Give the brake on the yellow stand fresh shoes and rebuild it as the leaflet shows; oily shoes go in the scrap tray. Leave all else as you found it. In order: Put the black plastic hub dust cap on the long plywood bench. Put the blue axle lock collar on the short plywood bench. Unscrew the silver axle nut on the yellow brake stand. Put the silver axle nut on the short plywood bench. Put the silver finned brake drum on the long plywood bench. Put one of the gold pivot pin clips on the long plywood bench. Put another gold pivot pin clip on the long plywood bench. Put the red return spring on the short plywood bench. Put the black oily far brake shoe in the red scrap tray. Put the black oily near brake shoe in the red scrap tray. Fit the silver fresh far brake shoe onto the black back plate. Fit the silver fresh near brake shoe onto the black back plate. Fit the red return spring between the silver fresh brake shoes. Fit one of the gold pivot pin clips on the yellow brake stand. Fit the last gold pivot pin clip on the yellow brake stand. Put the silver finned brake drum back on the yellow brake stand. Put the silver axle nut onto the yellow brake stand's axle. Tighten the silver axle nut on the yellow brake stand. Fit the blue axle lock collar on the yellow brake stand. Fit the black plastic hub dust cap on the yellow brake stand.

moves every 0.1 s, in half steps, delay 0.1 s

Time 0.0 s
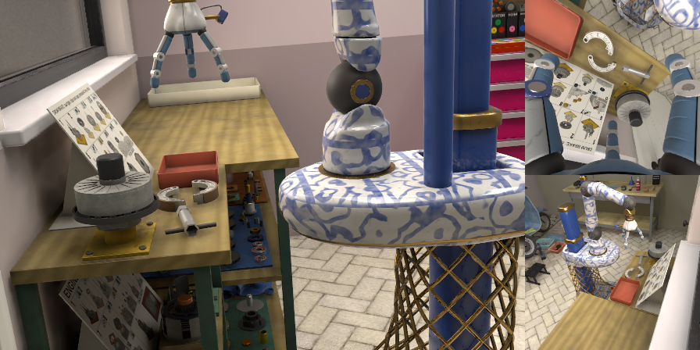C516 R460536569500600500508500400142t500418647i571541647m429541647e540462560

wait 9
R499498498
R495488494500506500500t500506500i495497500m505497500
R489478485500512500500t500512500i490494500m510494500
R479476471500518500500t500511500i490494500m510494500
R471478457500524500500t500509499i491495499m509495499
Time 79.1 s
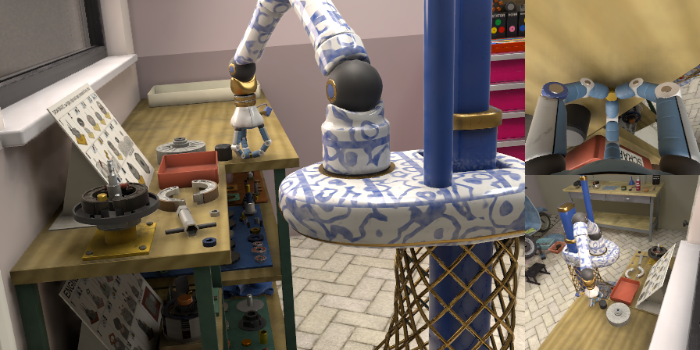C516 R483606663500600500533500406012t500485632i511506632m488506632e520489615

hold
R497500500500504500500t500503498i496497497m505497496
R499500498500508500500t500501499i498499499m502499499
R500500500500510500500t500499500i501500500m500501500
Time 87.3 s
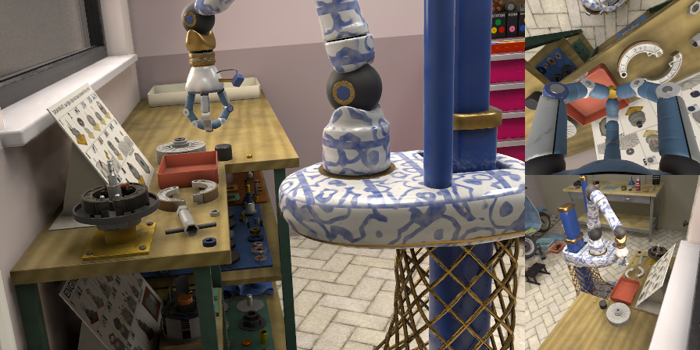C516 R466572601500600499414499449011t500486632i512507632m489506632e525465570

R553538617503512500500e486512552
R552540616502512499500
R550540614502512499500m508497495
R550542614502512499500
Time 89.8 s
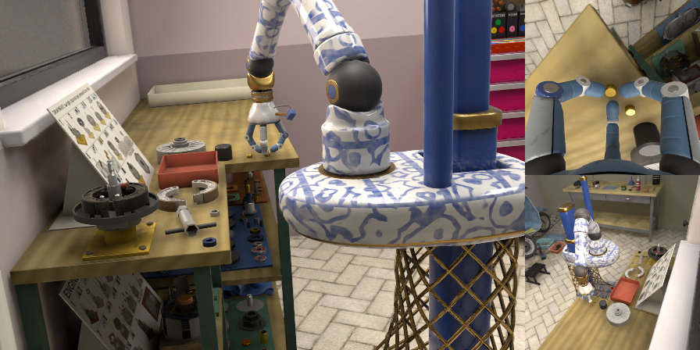C516 R494601662500600500410500456026t500479632i518511632m482511632e519482606

R454454410503482500500
R446458391503478500500
R444464385504474499500
R444468385503472498500
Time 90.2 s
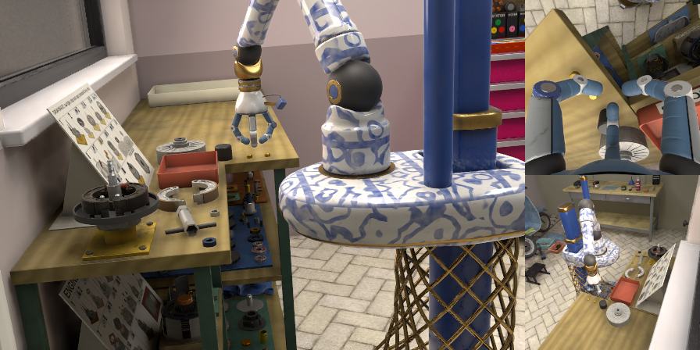C516 R484592643500600503417501444029t500477632i519511632m481512632e519472590

R443468383503472498500
R442470382504470499500
R439472381504468499500
R439474381503466498500
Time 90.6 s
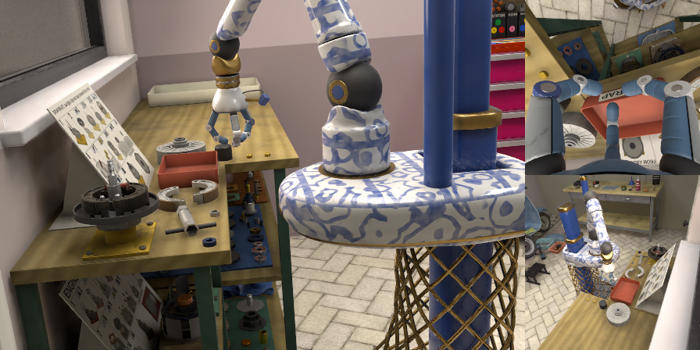C516 R472585617499600508431505427029t500477632i519511632m481512632e520467576

R442476382503466498500
R443476383503466498500
R440476383505466496500
R441478385505466496500
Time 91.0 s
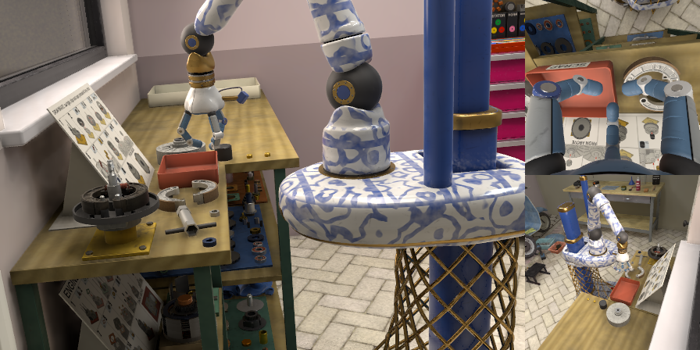C516 R459580592499599512452510413029t500477632i519511632m481512632e519466567

R442480382505466496500
R440482380505466496500
R440482383504468495500
R440484380504470495500
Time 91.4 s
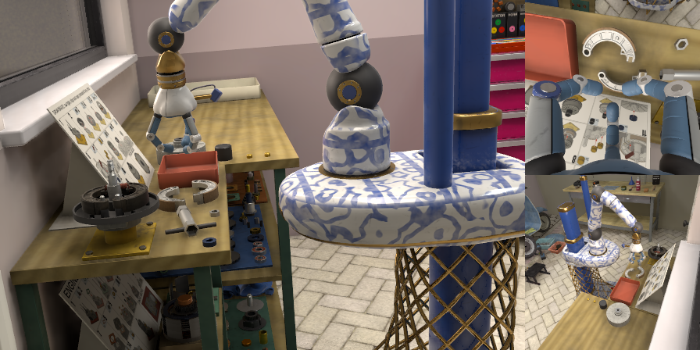C516 R446575567499599516476516404029t500477632i519511632m481512632e512468562

R443486383503472498500
R442488382503474498500
R441492385505476496500
R443504388503478498500
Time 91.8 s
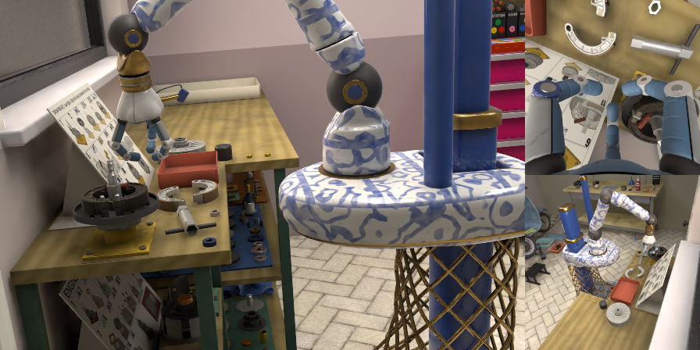C516 R433572541499598519496519402029t500477632i519511632m481512632e499474555

R451516402502482499500
R472534441502490499500
R489548481500496500500
R498534501
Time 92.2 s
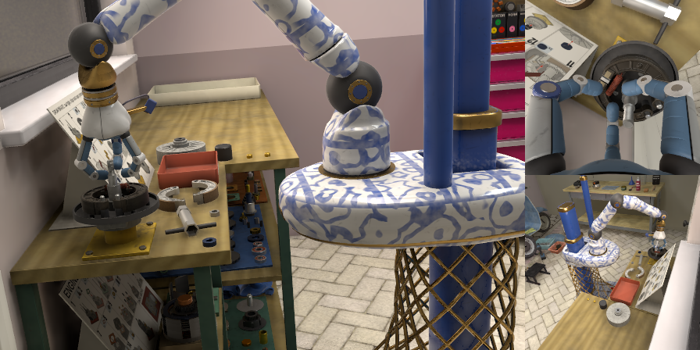C516 R425577524499598522507522403029t500477632i519511632m481512632e489482549

R501512502
hold
hold
hold
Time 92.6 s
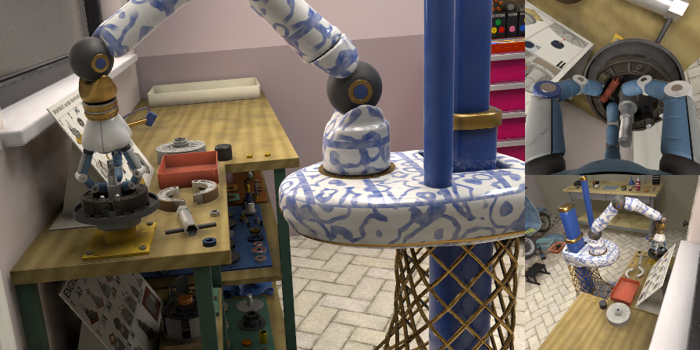C516 R425580524498598521507521403029t500477632i519511632m481512632e488483549

R500504500
R500508500
R500510500
R500508500
R500498500
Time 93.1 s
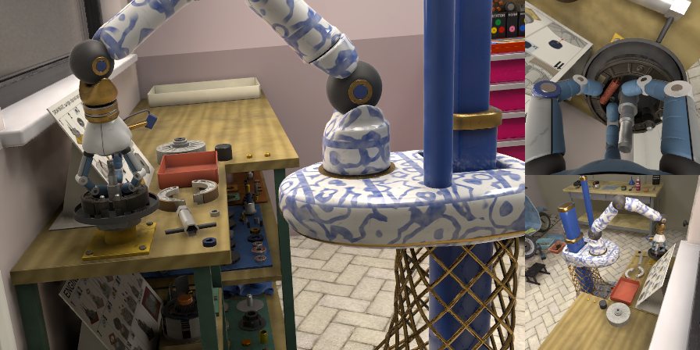C516 R425582524498598521507521402029t500477632i519511632m481511632e488483549

Rm499500500
hold
R501500502
hold
hold
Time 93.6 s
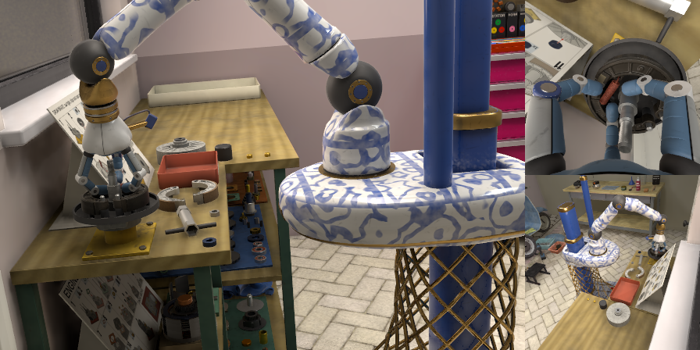C516 R425581524498598521507521402029t500477633i519511632m480511632e488483549

Rt500503500i498499500m502499500
Rt500505500i496498500m504498500
Rt500505500
Rt500504500i496498500m504498500
Rt500503500i496498500m504498500
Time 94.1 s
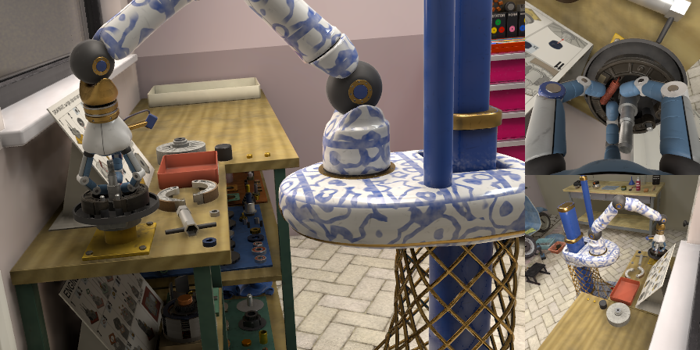C516 R425581524498598521507521402020t500482632i516509632m484509632e488483549

Rt500503500i496498500m504498500
Rt500504500i496497500m504498500
Rt500499500i496497500m504497500
Ri495497500m504497500
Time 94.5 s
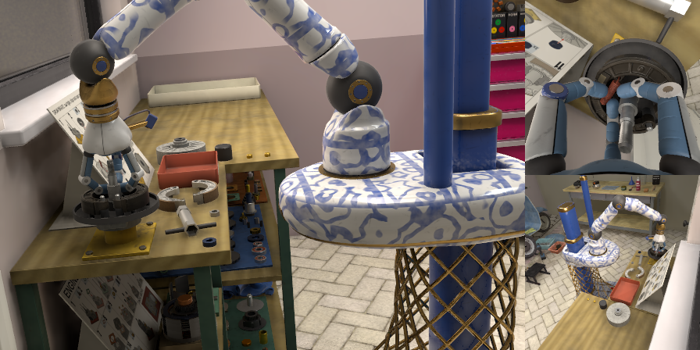C516 R425581524498598521507521402014t500484633i512508634m487508633e488483549

Ri500499499m505496499
Ri501500499m505496499
Rm505496499
Rm505496499
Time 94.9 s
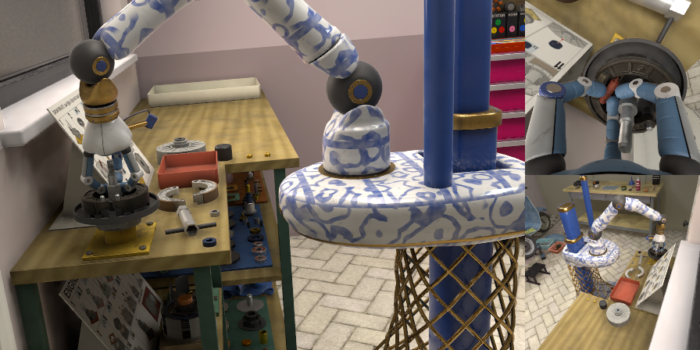C516 R425581524498598521507521402011t500482633i511507633m492506634e488483549

Rt500501499i499499499m501498498
Rt500504498i496497497m504497496
Ri495497497m504496495
Rt500505498
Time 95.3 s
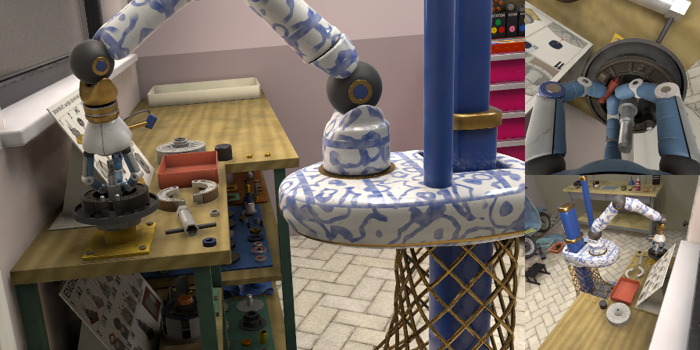C516 R425581524498598521507521402009t500483632i510506632m494506633e488483549

Rt500504498
hold
hold
R500494500
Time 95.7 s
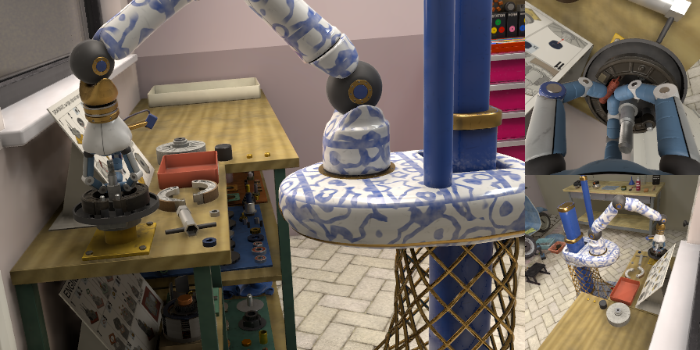C516 R425581524498598521507521402008t500483632i509506631m494506633e488483549

R500488500
R500484500
R500486500
R500486500
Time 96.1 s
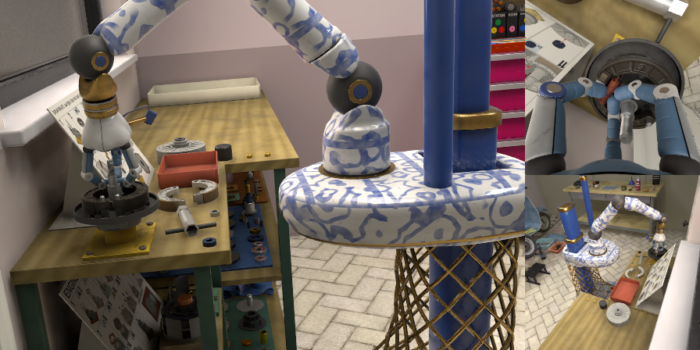C516 R425579524498598521507521402008t500483632i508506631m494506632e489482549

R500486500
R500490500t500504498i498497498m504495496
Rt500505497i497497497m505495495
hold
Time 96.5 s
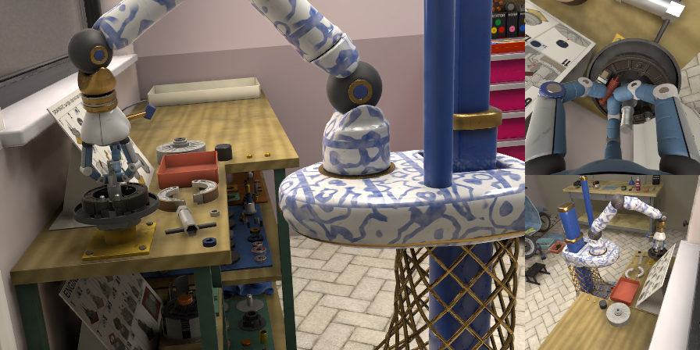C516 R425577524498598521507521402007t500483632i508506631m494506632e490482549

Rt500506497i496496497m506494494
R501494502i495495497m507493494
R501470502t500507497m508493493
R506442498499500498500
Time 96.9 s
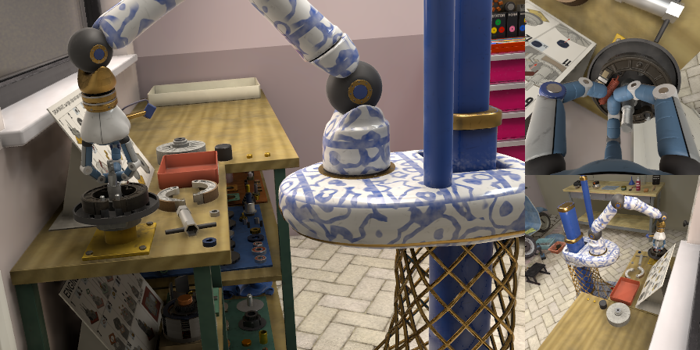C516 R425574524498598521507521402007t500483632i507506631m494506633e491481550

R525420490499500496500
R548420478500502493500
R576462465500502493500
R597518457499500491500
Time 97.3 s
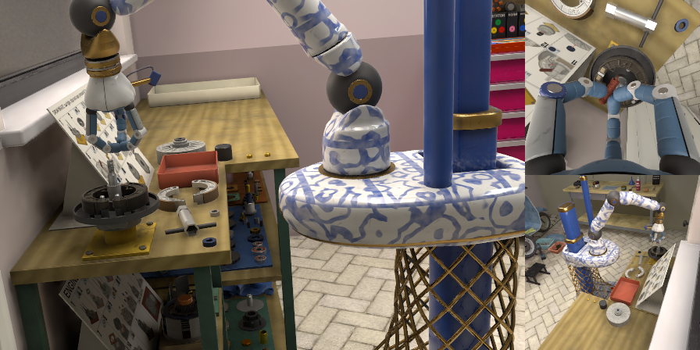C516 R435561520502598520507520402007t500484632i507506631m494506633e499475549

R600558457499500488500
R594578459499500488500
R583590462499502491500
R579594465499502491500
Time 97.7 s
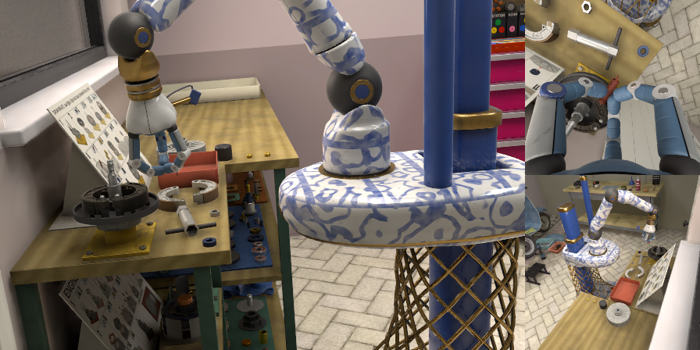C516 R455577511508598520508519402007t500484632i507506631m494506633e502474546

R569594470499500491500
R558592475497500492500
R537578483
R517558493
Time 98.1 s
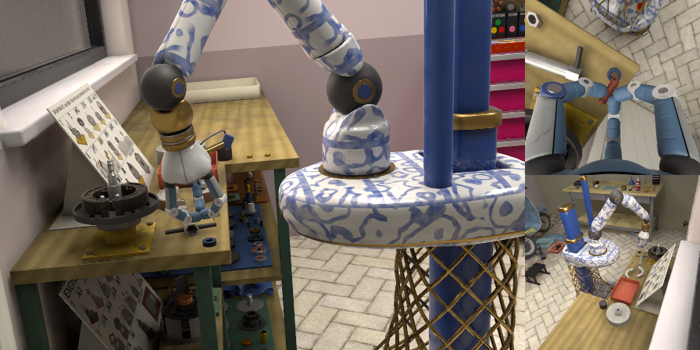C516 R468596506513597519509518402007t500484632i507506631m494506633e496479540

R506532498499500498500
Rt500507496m508492492
hold
hold
hold
